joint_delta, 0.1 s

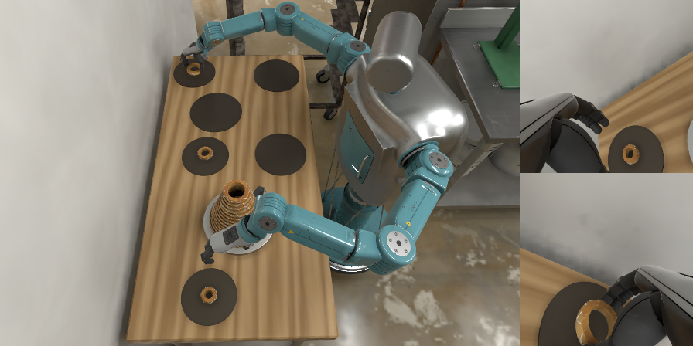R joints 104 66 -102 65 65 -56 52, 592 -606 938, 2 -2 -100, 74 -68 3, 57, tips 15 11 124, 22 83 125, 4 84 125. L joints 110 42 -84 76 74 -74 35, 657 276 1083, 0 0 -100, -100 0 0, 80, tips 15 1 124, 21 -94 125, 4 -94 125. Torso joints 259. Base. Camera 679 612 1976, -16 -51 -84, -96 29 1

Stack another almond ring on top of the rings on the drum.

R547516476623469449567485t501514499i500492499m500495499 L498500499499499502500501t500500500i500499500m500500500 T501 B500500500
